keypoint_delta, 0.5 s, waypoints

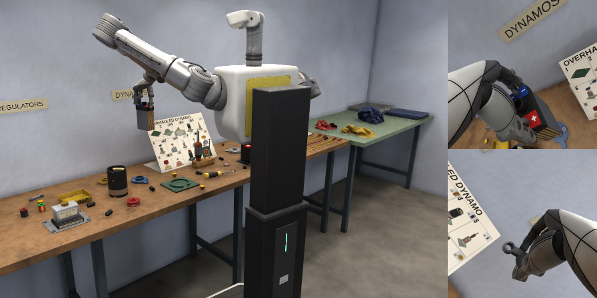R 0 447 2161, -35 63 69, -66 -69 29, 1, tips 18 38 122, 19 62 123, 7 48 68, -11 47 60. L -392 336 1774, 0 100 -1, 81 -1 -58, 78, tips 11 -4 134, 26 -97 135, 7 -98 135, -12 -47 60. Base. Camera 1538, 0 30 95, 100 -1 0

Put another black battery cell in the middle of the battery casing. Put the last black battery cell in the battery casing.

R500499499498497502504504499t499513495i502489494m500500500r500500500 L501497498486500510511499495t503461496i499521499m499518497r500500500 B463350453
